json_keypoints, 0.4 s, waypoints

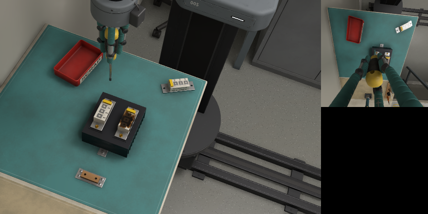R 452 -162 1078, -1 0 -100, -74 67 1, 29. Base. Camera 1113 77 1915, -55 -7 -83, -33 93 14
{"arm": {"points": [453.0, -161.6, 1198.3, 470.0, -177.8, 1078.2, 434.0, -145.2, 1078.5]}, "base": [0.0, 0.0, 0.000]}

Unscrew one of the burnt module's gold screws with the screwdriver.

{"arm": {"points": [457.5, -148.9, 1197.4, 465.1, -166.4, 1077.2, 447.3, -130.9, 1077.5]}, "base": [0.0, -0.3, 0.000]}
